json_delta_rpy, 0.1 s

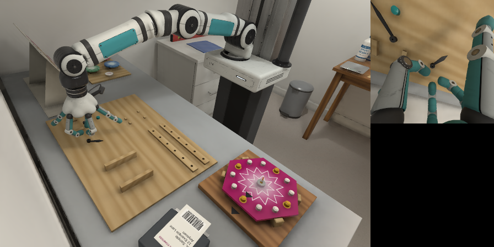R 808 -21 859, 0 0 -100, 52 86 0, 24, tips 0 -20 133, 111 -36 131, 11 16 133, -12 17 132, -110 -36 132. Base. Camera 975 635 1378, -56 -57 -60, -75 65 8

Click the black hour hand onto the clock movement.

{"arm": {"position": {"x": -0.2, "y": 0.2, "z": -3.6}, "rotation": {"roll": 0.0, "pitch": 0.1, "yaw": 0.0}}}
